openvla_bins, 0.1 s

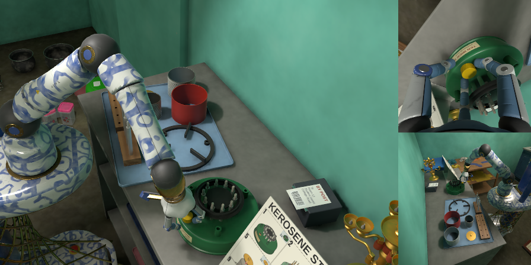R -41 243 1168, 14 58 80, 66 -66 36, 42, tips 0 -29 147, 26 15 146, -26 15 146. Base. Camera 1052, 4 -74 -68

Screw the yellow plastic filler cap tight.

128 128 128 129 122 123 60 128 129 128 127 128 128 129 128 128 128 128 128
